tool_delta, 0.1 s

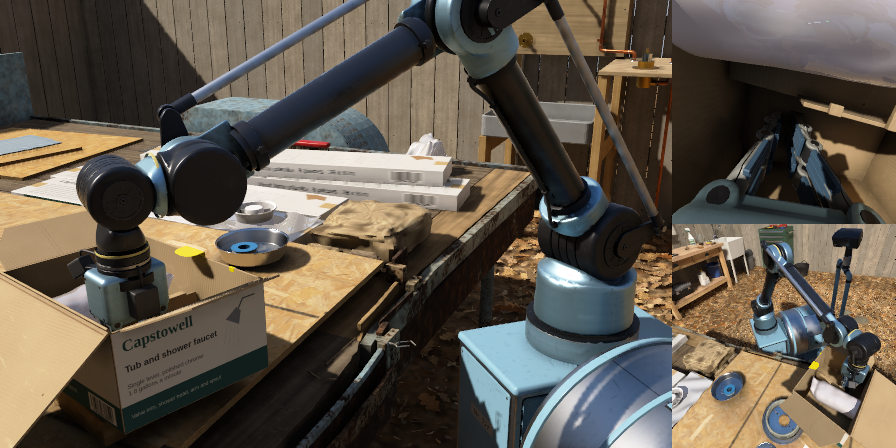R -264 483 781, 0 100 0, 71 0 71, 16. Camera 594, -1 33 94, 100 2 0

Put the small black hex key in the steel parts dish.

R500500506500500500492
